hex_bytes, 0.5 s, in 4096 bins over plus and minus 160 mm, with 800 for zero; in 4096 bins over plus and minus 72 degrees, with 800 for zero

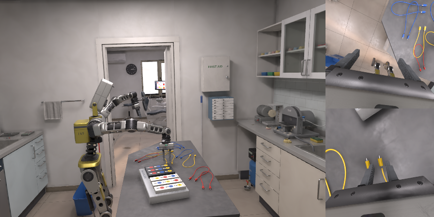R 7 642 1674, 0 97 -26, -100 0 1, 32. L -238 392 2186, 24 97 4, 26 -2 -97, 110. Base. Camera 679, -1 15 99, 100 4 0

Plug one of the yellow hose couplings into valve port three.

7CB8299187FB80180EB58800800800800800800000800800800
